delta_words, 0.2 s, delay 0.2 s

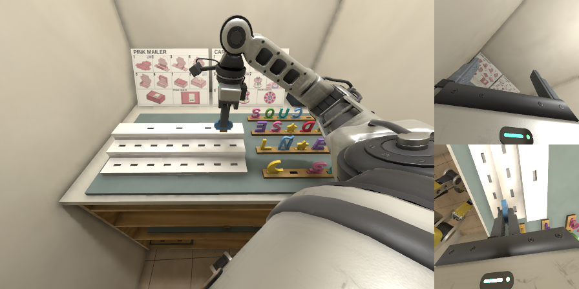R 19 251 360, -8 100 -1, -1 1 100, 8. L -323 -328 195, -9 14 99, 81 -56 16, 110. Base. Head -38 44. Camera 436, 0 69 72, 100 0 0

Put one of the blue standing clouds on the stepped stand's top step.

R left 112 up 1 away 33 tipaway 0 close 8 L left 1 B500500500
